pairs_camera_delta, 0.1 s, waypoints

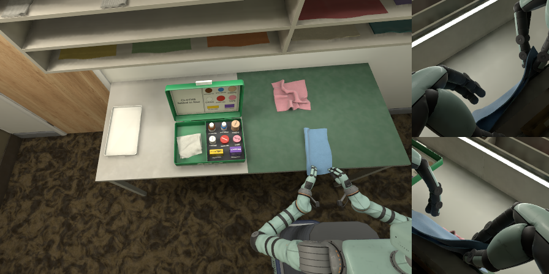R 670 182 1172, -38 -45 81, -23 -80 -56, 0, tips 13 31 105, 18 44 106, 4 42 106. L 580 193 1192, 40 -50 77, -7 82 57, 52, tips 12 -7 104, 18 -72 105, 3 -72 105. Base. Camera 1209, -7 -39 -92

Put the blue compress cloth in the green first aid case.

R: rotation rx=-0.4 ry=-0.1 rz=-0.1 grip=-1 thumb thumb_x=+0 thumb_y=+6 thumb_z=-1 index index_x=+0 index_y=-5 index_z=-2 middle middle_x=+0 middle_y=-5 middle_z=-1 | L: position x=+0 y=-5 z=+3 rotation rx=-0.3 ry=-0.2 rz=+0.2 grip=+3 thumb thumb_x=+0 thumb_y=+1 thumb_z=+0 index index_x=+0 index_y=-1 index_z=+0 middle middle_x=+0 middle_y=-1 middle_z=+0 | base forward=-1 left=+0 turn_left=+0.0
